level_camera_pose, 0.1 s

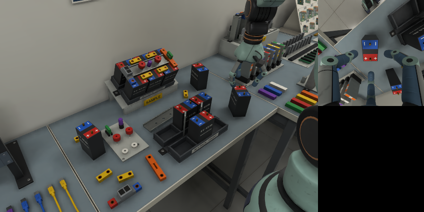R 303 444 714, 0 100 0, -89 0 46, 70, tips 0 -43 146, 37 22 146, -37 22 146. Base. Camera 584, -1 62 79, 100 1 0
R576611429500600500411500546070t500500500i500500500m500500500 B500500500

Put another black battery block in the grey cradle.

R576613429500600501411500545070
